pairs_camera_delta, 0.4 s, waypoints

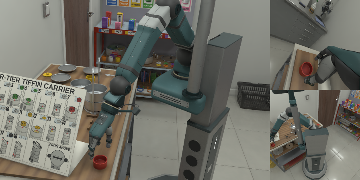R -123 213 1003, -6 89 45, -62 32 -72, 46, tips 15 5 125, 15 88 126, 6 44 74. Base. Camera 1620, 6 -89 -45

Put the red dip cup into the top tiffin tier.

position x=-2 y=+35 z=+14 rotation rx=+0.0 ry=-0.2 rz=-0.1 thumb thumb_x=+0 thumb_y=+1 thumb_z=+0 index index_x=+0 index_y=+1 index_z=+0 middle middle_x=+0 middle_y=+0 middle_z=+0 | base forward=+0 left=+0 turn_left=+0.0
